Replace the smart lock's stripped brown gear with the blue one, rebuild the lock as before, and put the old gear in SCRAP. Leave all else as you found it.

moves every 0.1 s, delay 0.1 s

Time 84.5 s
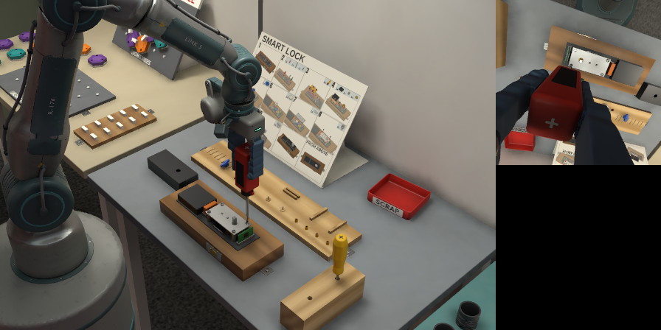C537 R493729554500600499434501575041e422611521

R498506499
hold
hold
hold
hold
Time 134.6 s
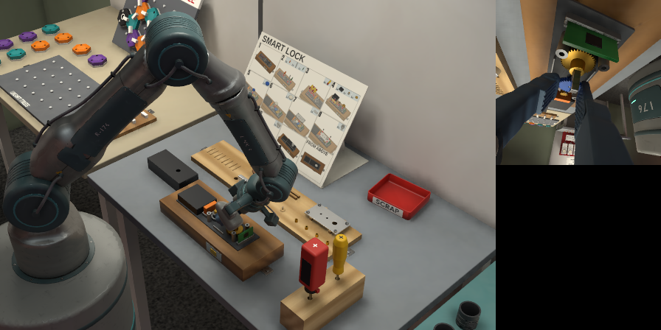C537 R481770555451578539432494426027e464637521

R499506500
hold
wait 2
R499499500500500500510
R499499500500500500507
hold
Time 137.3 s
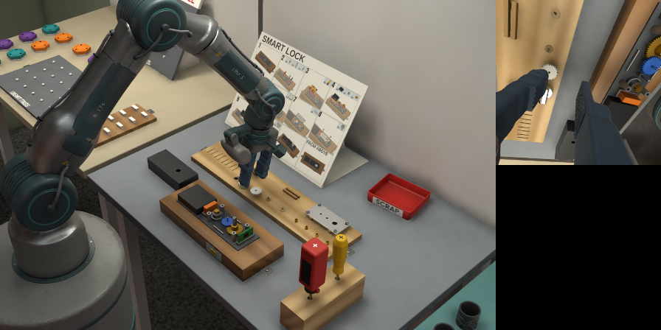C537 R496767586485599498427488432042e451634547

R506516512495501495500
R502507504498500497500
hold
hold
hold
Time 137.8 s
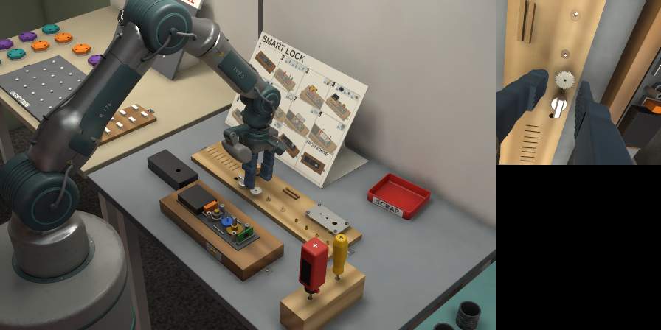C537 R499773592491599492426488434042e452641555

R499499500
hold
R499502500
R499507500500501500500
R499513500
R499517500500501500500
R499517500
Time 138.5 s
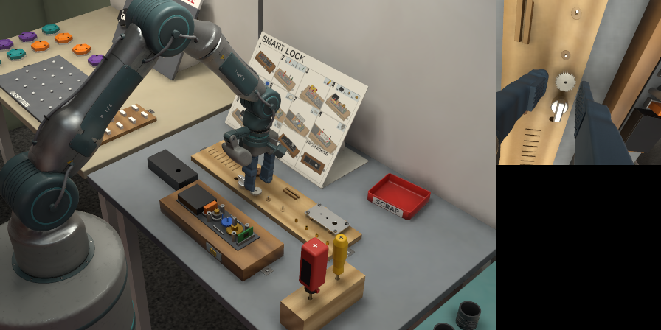C537 R499776592491599492426488434042e454643556

R500511501
R500505501
R500500501
hold
R499498500500500500460
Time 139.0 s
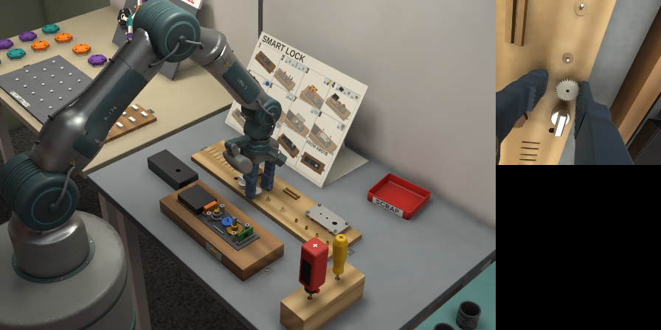C537 R499782592491599492425488435042e456646558

R499499500500500500460
R499499500500500500460
R499499499500500500460
hold
hold
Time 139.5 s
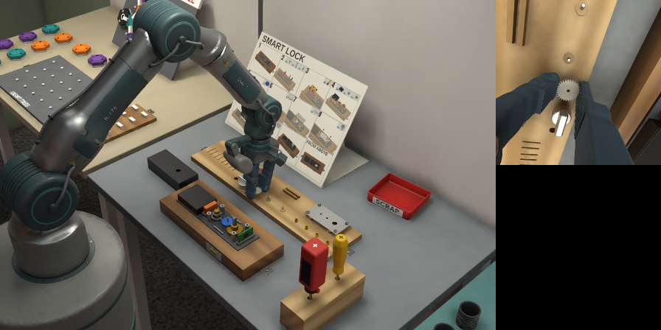C537 R500782592491599492425488435028e456646558

hold
hold
R498491500
R498482499
R496470496
R494462490
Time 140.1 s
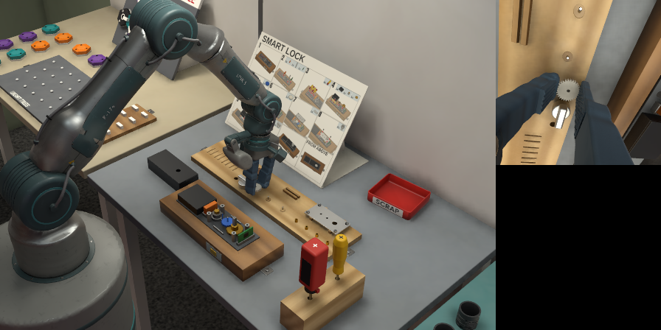C537 R499777592491599492425488435028e455644557

R487465479
R480475468
R476485461499499501500
R474491457
R473495455499499501500
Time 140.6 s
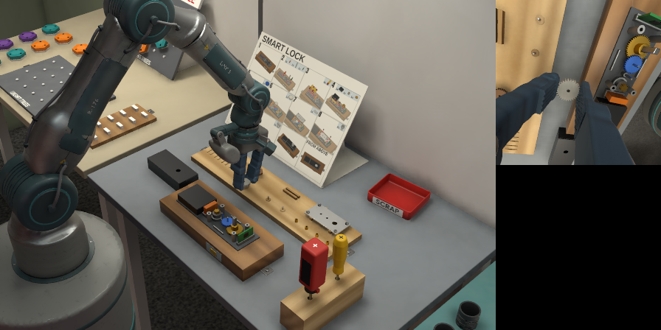C537 R491764577491599492426488434028e446630546

R473496455
R476498462
R481501470499500501500
R488506482
R495508492
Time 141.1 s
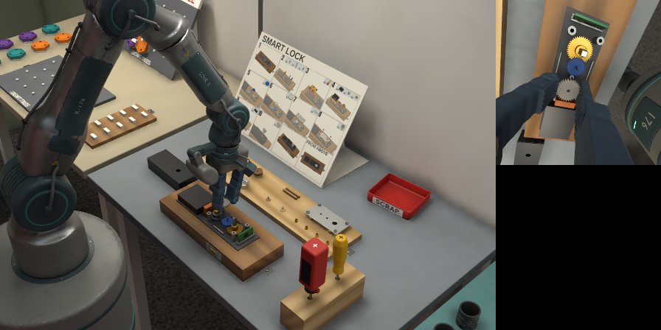C537 R479764558490599492426487434028e439622536

R498506498
hold
hold
hold
R498503501
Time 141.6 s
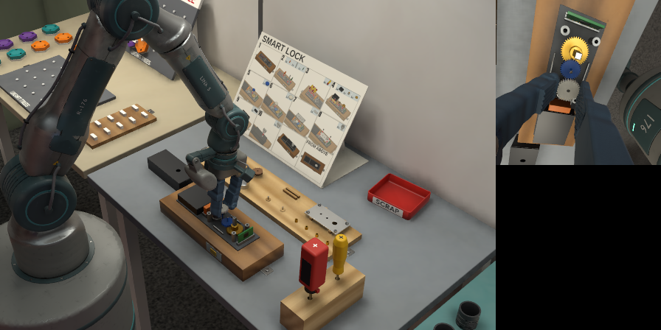C537 R479766557489599491426486434028e440623536

R498507501
R499509501
R498510500
R498509500
R498507500
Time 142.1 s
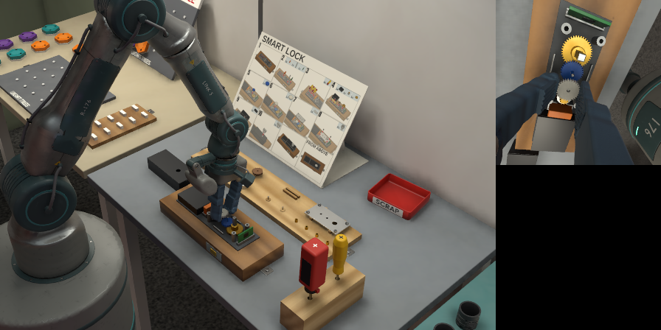C537 R479771557489599491426486434028e443625538

R498504500
hold
hold
R499499500500500500510
R499499500500500500506
hold
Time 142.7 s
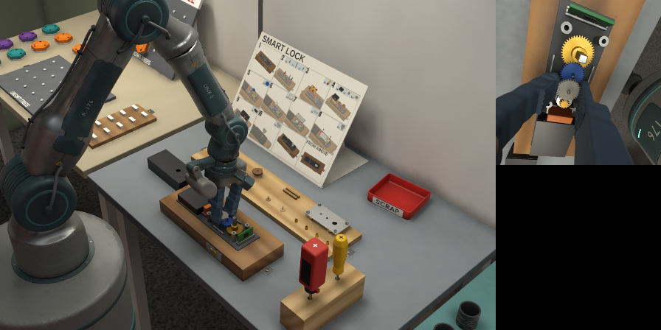C537 R479772557490599491426486434028e444626538

hold
R499499500
hold
hold
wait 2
R498497499
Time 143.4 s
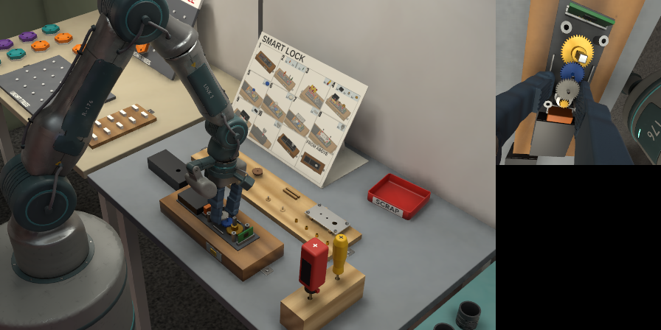C537 R479772557489599491426486434034e444626538

R498493499
R498486499
R499479499500500500530
R504472500
R511470501
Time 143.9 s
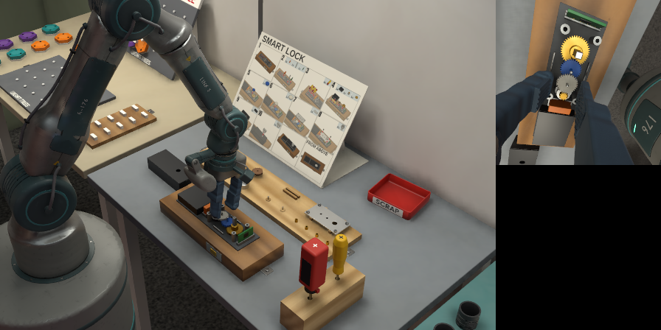C537 R479766557490599491426487434044e441623536

R526480502
R540494503500500499500
R550505504501500499500
R553509504
R554510503501500498500
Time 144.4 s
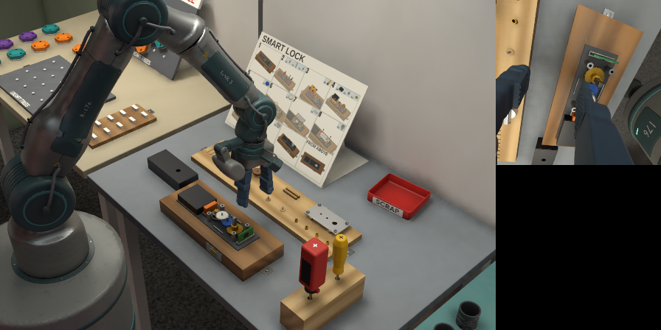C537 R498761559490599492426488434064e445625535

R554510504
R553510504501500497500
R553511504
R552513504501500498500
R548514504501501498500
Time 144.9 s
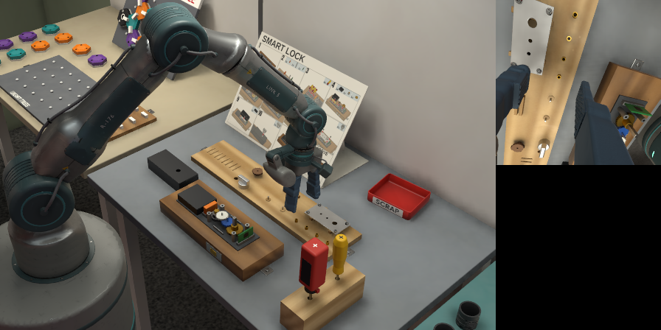C537 R527767561492599493426490433064e462640537

R536512503
R522509502501500498500
R509504501
hold
R499499500
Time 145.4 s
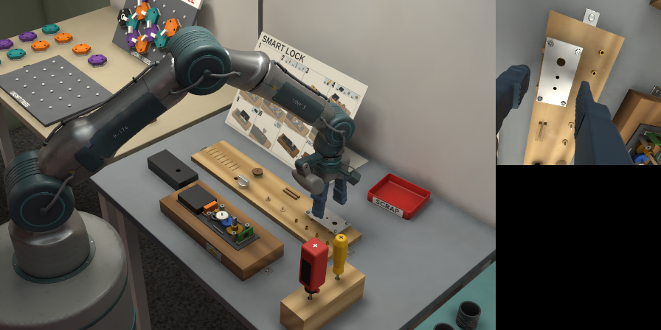C537 R541772562493600495426491434064e472652538

hold
R499500500
R500505501
R500512501500499499500
R500518501
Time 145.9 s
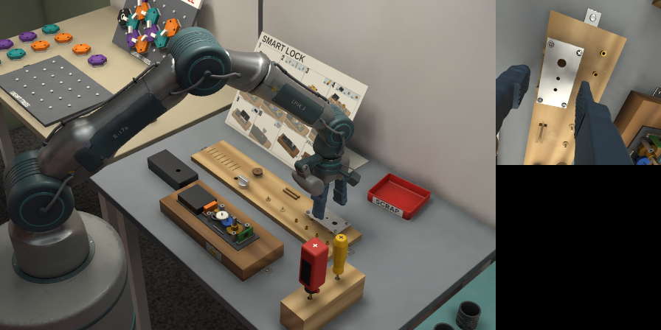C537 R541774562494600495426492434064e473653538

R499520500
R500515501
R501508501
R500502501
hold
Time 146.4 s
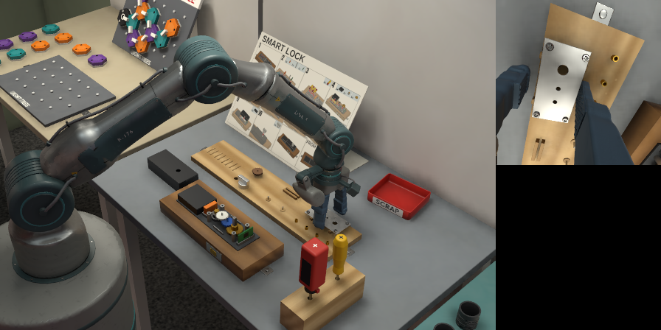C537 R542782563494600495426492433064e475658539

hold
R499498500500500500460
R499498500500500500460
R498498500500500500460
R498498500500500500460
R499498500500500500490
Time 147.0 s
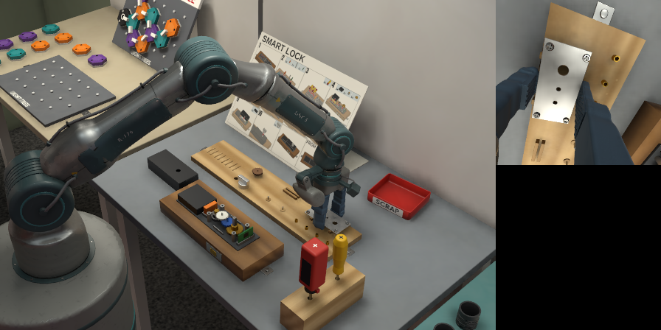C537 R542782563494600495426492433053e476658539

R499499500500500500490
R499499499500500500490
hold
hold
hold
R498498500
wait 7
R498492499
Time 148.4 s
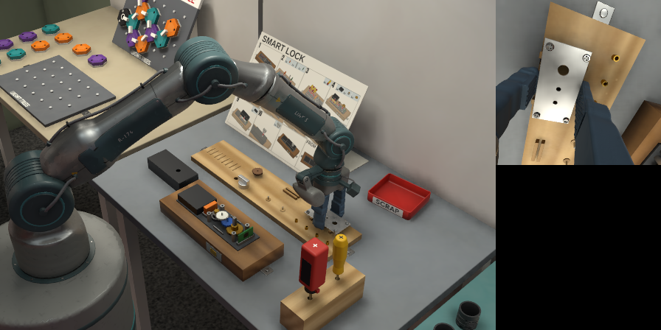C537 R542782563494600495426492433053e476658539

R498484499
R497472499
R495465499
R484463498
R471468495
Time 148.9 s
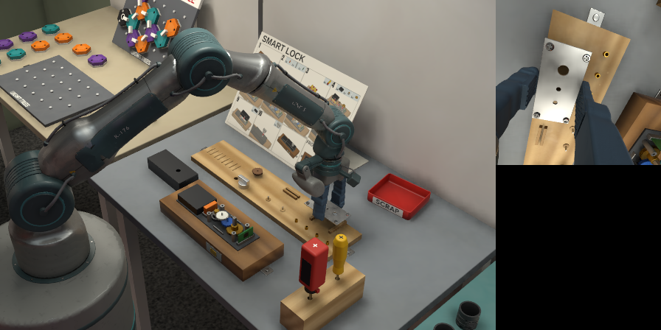C537 R541772562494600495426492433053e472652538

R458478492
R449488490500501500500
R446494490
R445495490
R445496489
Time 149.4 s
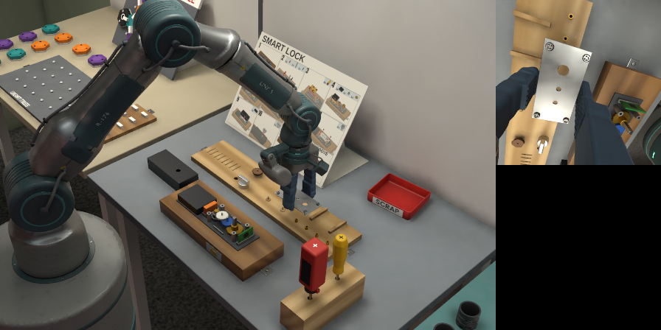C537 R520763559495600495425493434053e457634535

R445496489
R446495489
R447496490
R452498491
R460501492
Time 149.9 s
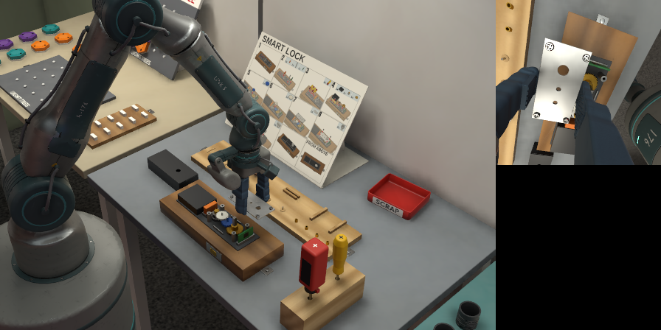C537 R492761553495600495425493434053e442622531

R475505495500501501500
R488509498
R496506499
hold
hold
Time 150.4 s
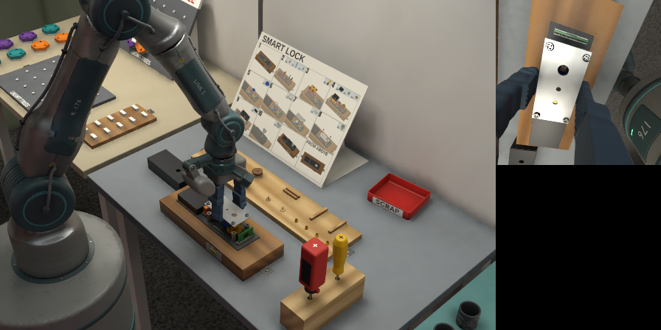C537 R480764551494600495425492434053e438620531

hold
hold
R499502501
R499506501499500499500
R499508500
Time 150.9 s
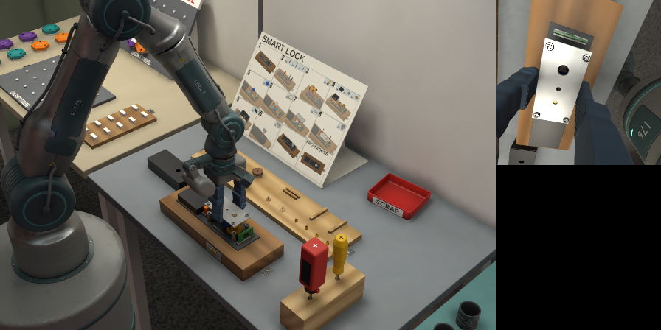C537 R480765551494600495425492434053e438620531

R498507500
R498507499
R498508499
R499507500
R499504500
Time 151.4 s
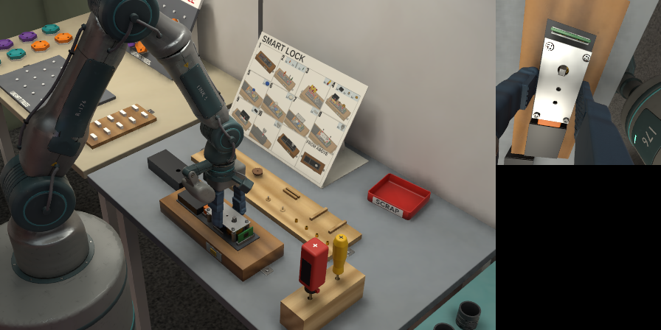C537 R480770551495600494425492434053e442622533

R499501500
hold
hold
R498500500500500500510
hold
hold
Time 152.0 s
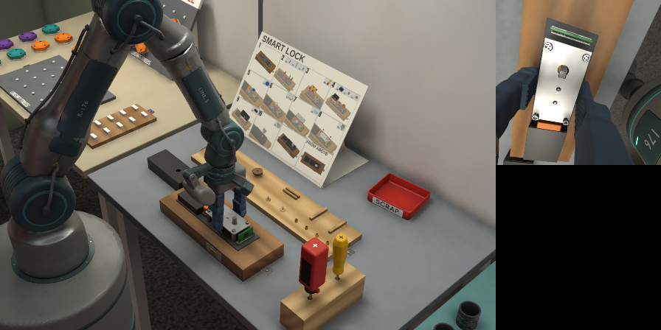C537 R480771551495600494425492434053e443623534

hold
R499499499
hold
hold
hold
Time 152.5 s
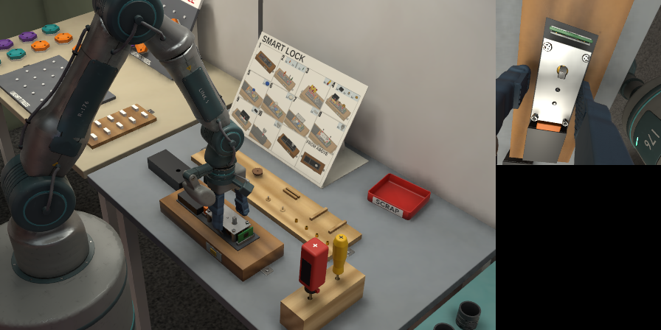C537 R480771551495600494425492434063e443623534

R498490499
R497480498
R499469495500505499500
R504464492500511499527
R511471486500521499500
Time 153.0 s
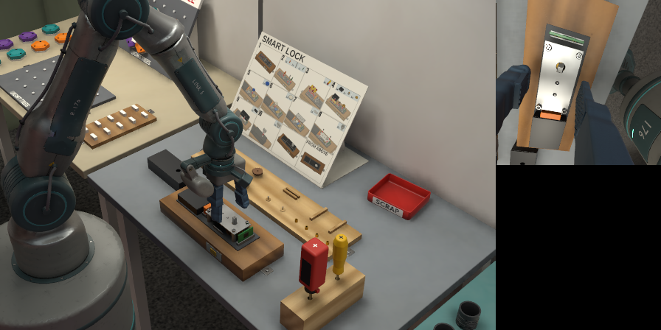C537 R480762549495600495422493438063e437619530

R516483480500530499500
R519492478500535498500
R519496477500536498500
R518498477499536498500
R518498477499535498500
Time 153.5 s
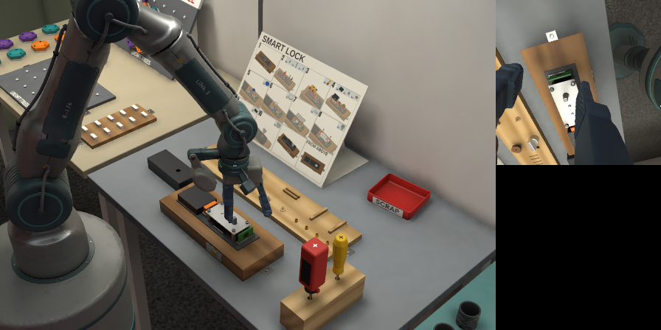C537 R489755539496600498401495491082e435617522

R518499477500535498500
R518498477500535497500
R519498477499535497500
R517498478499534498500
R515499481500530498500
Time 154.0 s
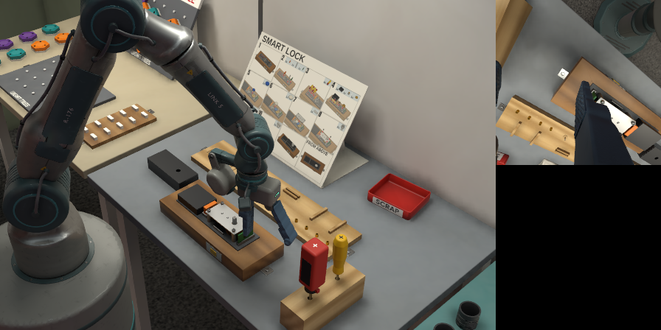C537 R500755526498600500415499553090e439618516

R511499485500523498500
R506498491499512499500
R501498497499504499500
hold
hold
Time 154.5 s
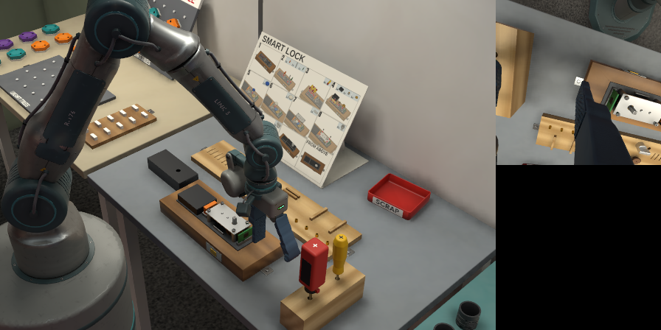C537 R504755521500600500434500575090e442619514

R501509498
R504518496
R507523493
R508520491
R507511491
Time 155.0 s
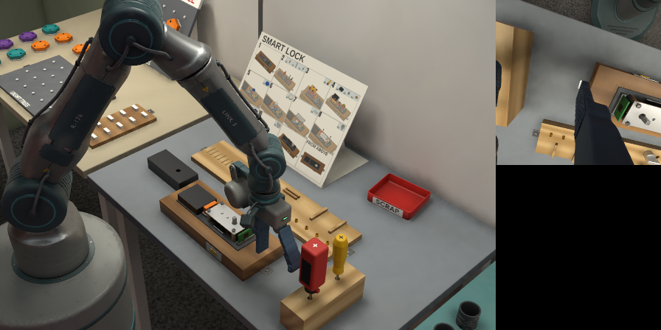C537 R507763519500600500434500575090e447622513

R506502492
R504498494
R503499494
hold
hold
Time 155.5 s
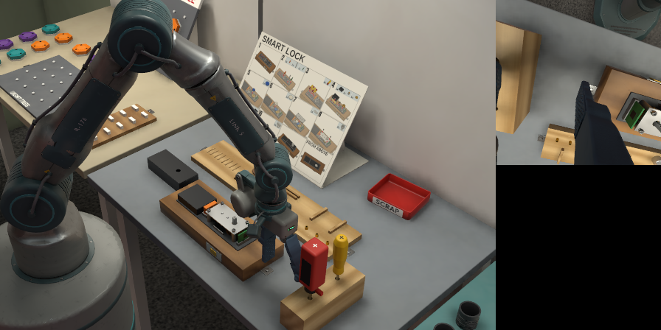C537 R510765516500600500434500575090e451625512

hold
R494496505
R490491510
R489479511
R492466507
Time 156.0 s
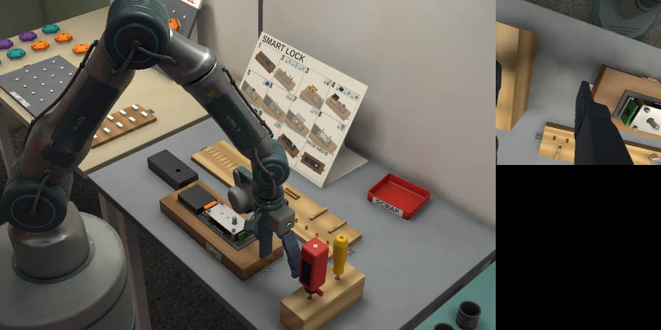C537 R508763518500600500434500575090e450624513

R495453503
R498446501
R501443498
R503445495500500501490
R508454489
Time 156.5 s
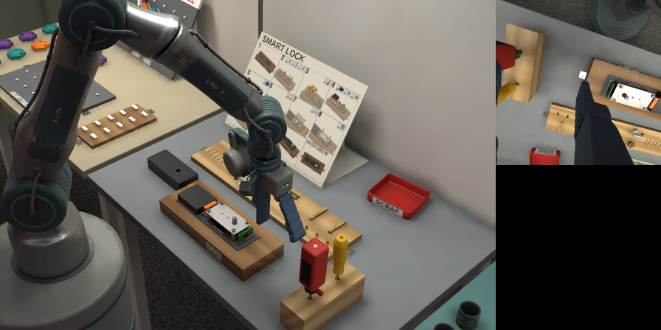C537 R507737519501600500434501575090e433615512

R514467482
R523483471
R530494463
R532501461
R528505464
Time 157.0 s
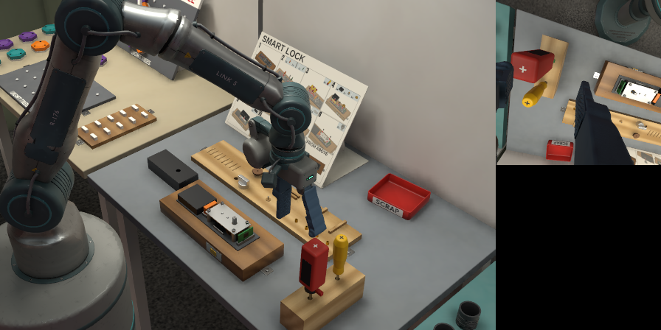C537 R518725506500600500434500575080e433615508

R517515476
R507525489
R501535497
R499539499
R499533499
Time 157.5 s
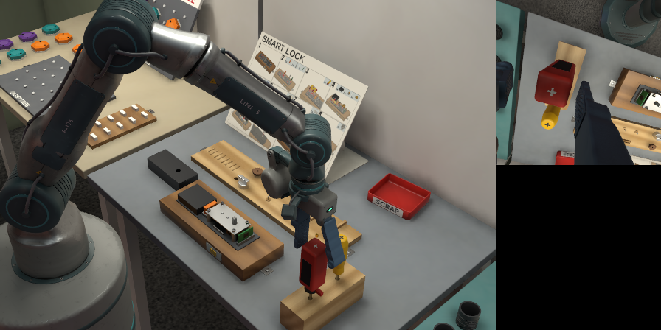C537 R525738497499600500433500575080e445621504

R498522500
R498510500
hold
hold
hold
R501499496502500500500
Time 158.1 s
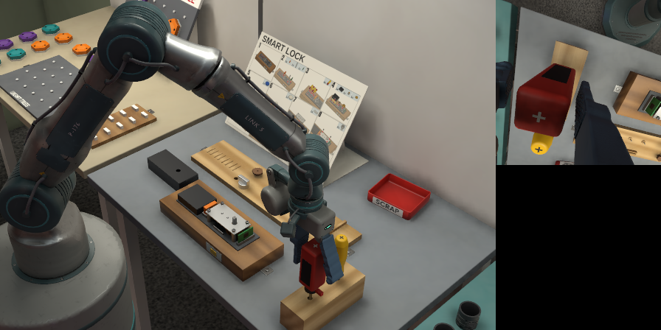C537 R525747497500600500434500575080e450624503

R503499492503499501460
R503499493502499501460
R501499498500499500460
R499499500500500499460
R499499500500500499460
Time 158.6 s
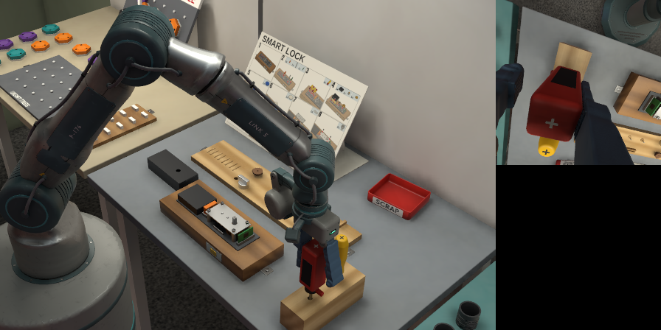C537 R527747495499600502433498574059e451625501

R499499499500500500490
R499499500500500500490
R498499500500500500490
hold
hold
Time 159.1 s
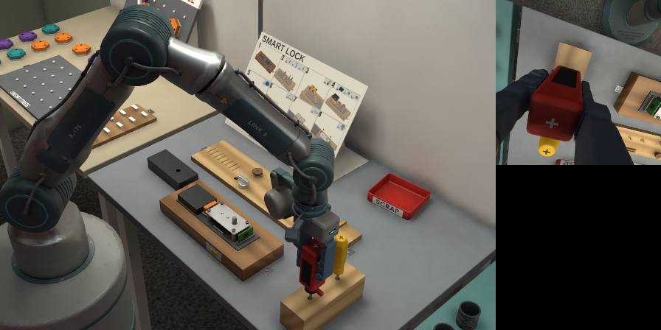C537 R527747495499600502433498574041e451625501

hold
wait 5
R498495501499500499500
R497489502498500499500
R497476502
R498466501
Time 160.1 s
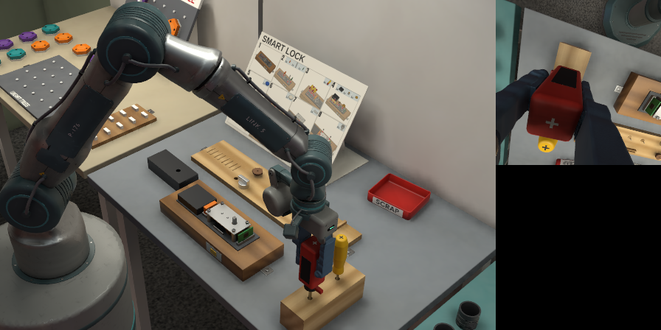C537 R526744495500600500433500574041e450624502

R499459500
R498458501
R495462506
R490470514
R483480528
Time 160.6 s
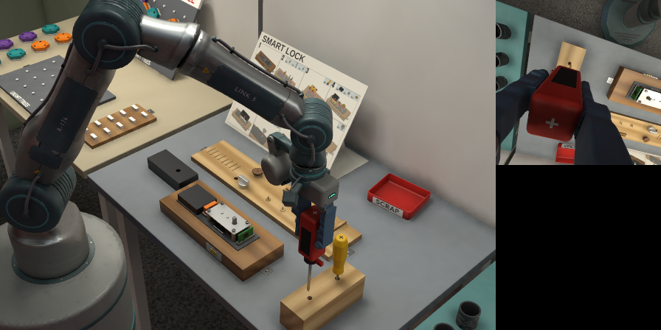C537 R525725497500600500433500574041e441618504

R477489539
R473495544
R472497545
R472497544
R473497545
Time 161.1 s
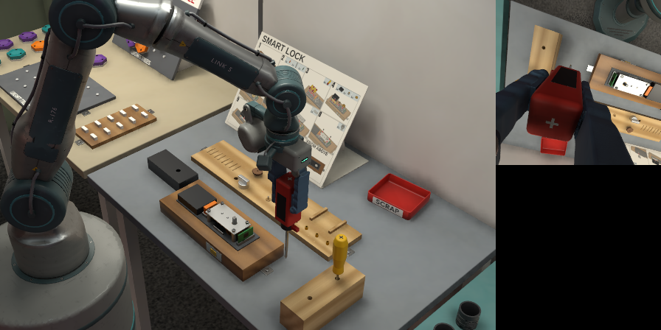C537 R513722519500600500433500574041e430613510

R473497545
R472497545
R472497545
R473498544
R477502537
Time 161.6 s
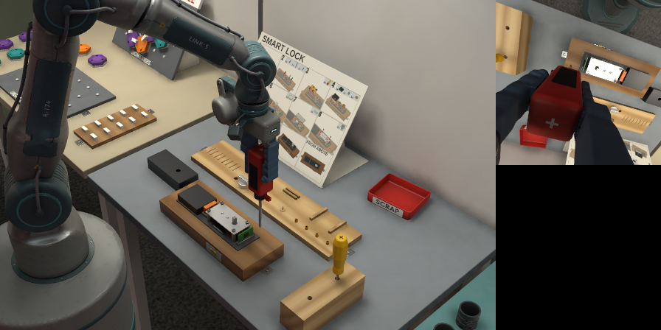C537 R499721543500600500433500574041e420610516

R483506529
R489509517
R494511507
R498506501500500499500
R499501500
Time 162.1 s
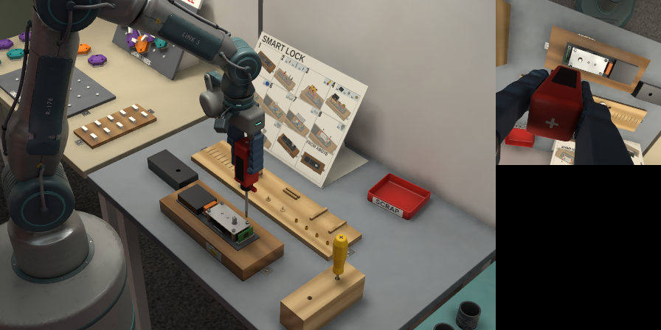C537 R493726554500600501433500574041e419611520

hold
hold
R499500499
R499502499
R499504499500501499500
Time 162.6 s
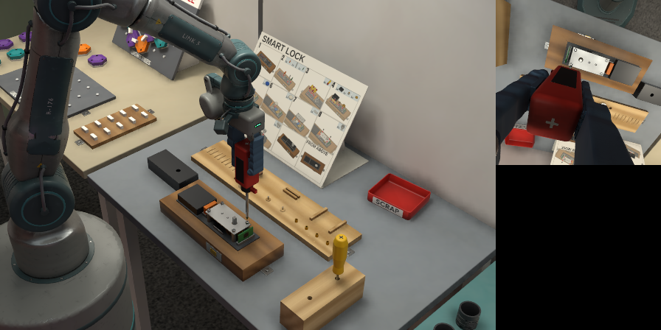C537 R493727553500600500433500574041e420611520

R498505500
hold
R499499500
hold
hold
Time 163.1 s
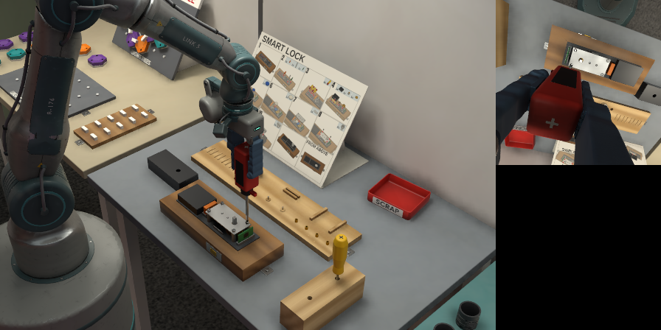C537 R493729554501600500433501574041e420611520

R499503499
R498506499
R498507499
hold
hold
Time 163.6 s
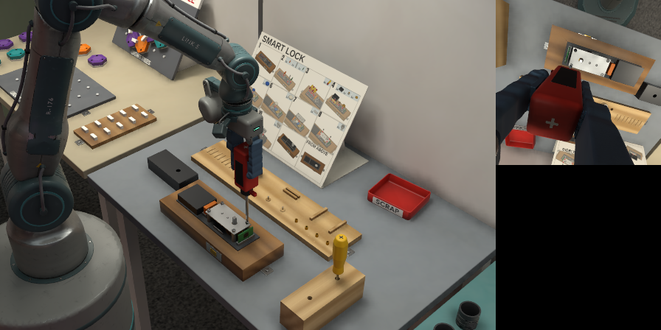C537 R493729554502600500433501575041e421611521

R499507499
hold
hold
R499507499
R499507499
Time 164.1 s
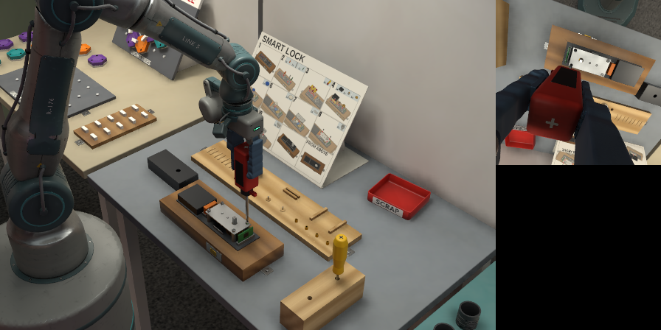C537 R493729554501600500433501575041e421611521

hold
hold
R499507498
hold
R499507499
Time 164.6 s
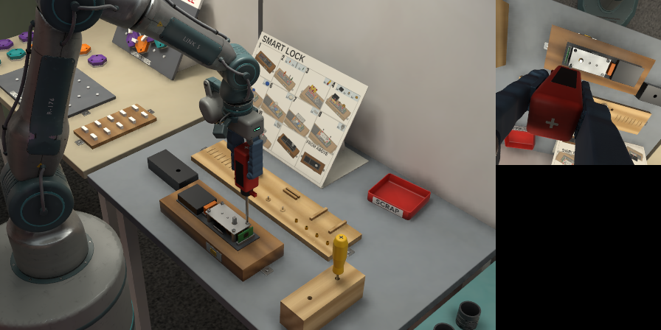C537 R493729554501600500433501575041e421611521

hold
R499508499
hold
hold
hold
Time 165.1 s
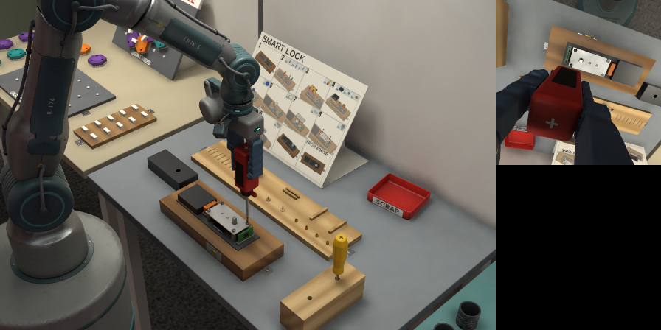C537 R493729554501600500433501575041e421611521

hold
hold
R498508499
hold
hold
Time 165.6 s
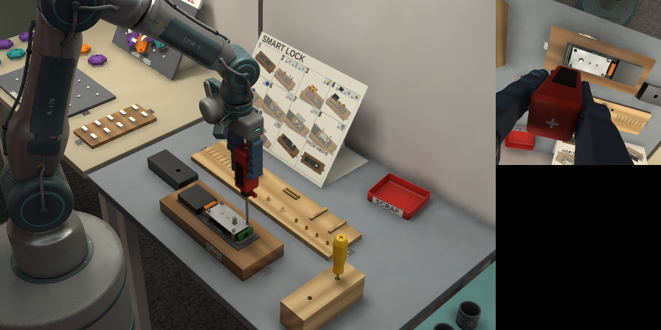C537 R493730554501600500433501575041e421611521

hold
hold
hold
hold
hold
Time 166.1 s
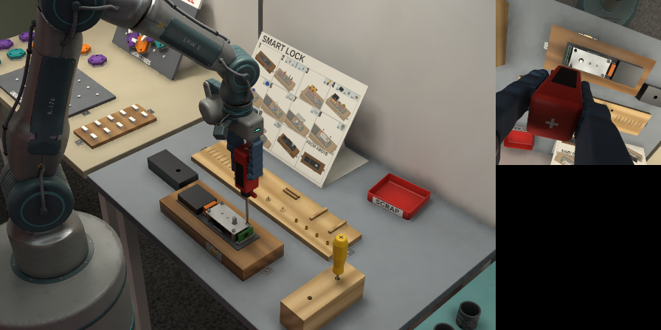C537 R493730554501600500433501574041e421611521

R499506498501501500500
hold
hold
R498506499
hold
